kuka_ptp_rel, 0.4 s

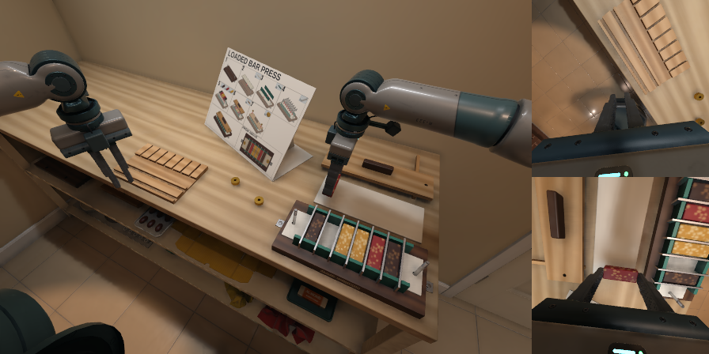R joints 90 18 -92 89 -90 86 -7, 632 -19 75, 1 3 -100, -98 19 0, 80. L joints 130 84 -127 122 -85 90 90, 430 491 125, 0 0 -100, 80 -59 0, 20. Torso joints 695. Base. Camera 134 27 562, 67 20 -72, 29 -96 0

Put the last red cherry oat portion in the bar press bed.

R: PTP_REL {A1 0.69, A2 8.32, A3 3.26, A4 21.78, A5 0.01, A6 -3.82, A7 13.68}
R: GRIP(76.8)
L: PTP_REL {A1 -0.08, A2 -0.05, A3 -0.09, A4 -0.18, A5 -0.02, A6 -0.14, A7 -0.15}
